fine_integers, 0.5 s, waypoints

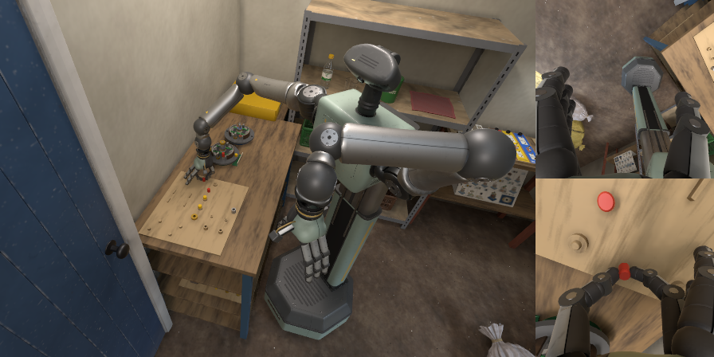R 446 -527 34, 5 -2 -100, 97 -22 6, 9, tips 0 -15 144, 23 87 141, 0 12 146, -23 88 140. L 494 265 508, 0 0 -100, 0 -100 0, 126, tips 0 76 145, 23 -74 147, 0 -74 147, -23 -74 147. Base. Camera 809 546 1135, -42 -58 -70, -85 52 8
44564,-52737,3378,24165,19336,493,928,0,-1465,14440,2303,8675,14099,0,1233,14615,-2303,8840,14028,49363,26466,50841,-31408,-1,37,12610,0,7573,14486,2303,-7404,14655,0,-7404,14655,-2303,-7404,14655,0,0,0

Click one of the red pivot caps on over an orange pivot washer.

43027,-53965,5647,24091,19452,499,0,0,-501,14085,2303,7831,14550,0,-196,13982,-2303,7980,14434,49379,26475,50832,-31421,-2,57,12610,0,7573,14486,2303,-7404,14655,0,-7404,14655,-2303,-7404,14655,-3,-1,-2
